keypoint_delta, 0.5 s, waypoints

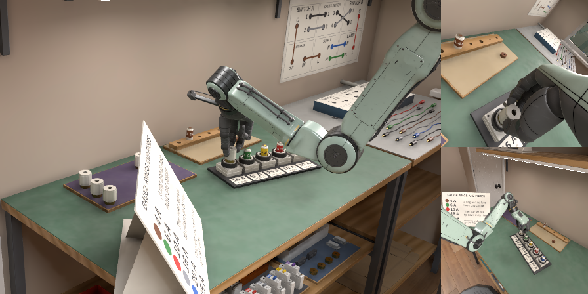R 81 635 1533, 0 100 1, 48 -1 88, 25, tips 20 33 149, 31 77 150, 8 77 149, -14 52 68. Base. Camera 723, 3 38 92, 100 -8 0

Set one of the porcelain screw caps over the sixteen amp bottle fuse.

R502501501514500489487500508t500499500i500502500m500502500r500499500 B500500500
